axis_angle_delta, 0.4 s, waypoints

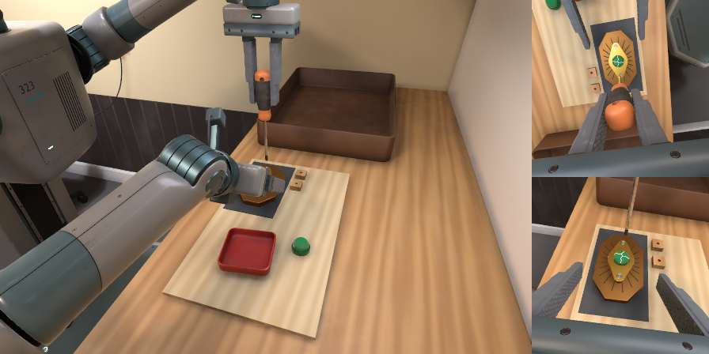R 577 -92 864, 16 76 -62, 98 -20 0, 108. L 595 -4 1011, 1 0 -100, -97 22 -1, 33. Base. Camera 674 -622 1256, -10 81 -58, 99 11 -2

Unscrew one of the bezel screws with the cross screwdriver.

right position: 0.5 2.3 -2.4
left position: 0.1 0.2 -1.1; rotation: 0.00 0.02 -1.00 25.7; gripper: 0.0
base: -0.1 -0.1 0.0
